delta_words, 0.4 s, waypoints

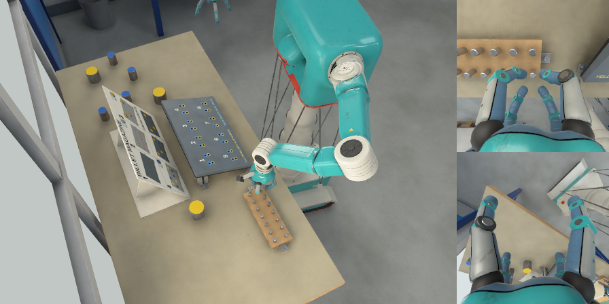R -64 1087 1428, 0 100 0, 26 0 -97, 126, tips 0 -73 123, 72 0 123, 0 72 123, -72 0 123. L 120 1230 651, 0 100 -1, -94 0 35, 30, tips 0 22 123, 22 0 123, 0 -22 123, -22 0 123. Base. Camera 1303, 0 84 54, 100 0 0

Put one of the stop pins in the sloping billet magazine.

R right 0 L right 2 down 8 close 8t500497499i496500499m500505498r505500498
